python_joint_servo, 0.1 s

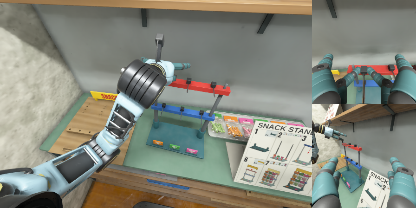R joints 53 137 -88 127 28 59 141, 331 -380 380, 74 67 -5, 67 -74 0, 112, tips 19 -66 131, 19 66 131, -19 66 131, -19 -66 131. L joints 38 -1 -37 131 -14 -106 117, 503 49 424, 91 -7 -41, -8 -100 -1, 112, tips 19 75 127, 19 -75 127, -19 -14 132, -19 13 132. Torso joints 783. Base. Head 10 48. Camera 129 10 661, 66 12 -74, 17 -98 0
right.servo_j([0.930, 2.398, -1.531, 2.219, 0.488, 1.034, 2.466])
right.gripper.move(0.112)
right.move_thumb(0.019, -0.066, 0.131)
right.move_index(0.019, 0.066, 0.131)
right.move_middle(-0.019, 0.066, 0.131)
right.move_ring(-0.019, -0.066, 0.131)
left.servo_j([0.665, -0.013, -0.647, 2.289, -0.243, -1.846, 2.038])
left.gripper.move(0.112)
left.move_thumb(0.019, 0.075, 0.127)
left.move_index(0.019, -0.075, 0.127)
left.move_middle(-0.019, -0.014, 0.132)
left.move_ring(-0.019, 0.013, 0.132)
torso.move(0.783)
base.move(0.000, 0.000, 0.000)
head.move(0.174, 0.837)

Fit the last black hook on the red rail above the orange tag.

right.servo_j([0.930, 2.401, -1.530, 2.220, 0.488, 1.035, 2.467])
left.servo_j([0.672, -0.012, -0.638, 2.216, -0.235, -1.764, 2.063])
left.move_index(0.019, -0.075, 0.126)
left.move_middle(-0.019, 0.001, 0.126)
left.move_ring(-0.019, -0.002, 0.126)
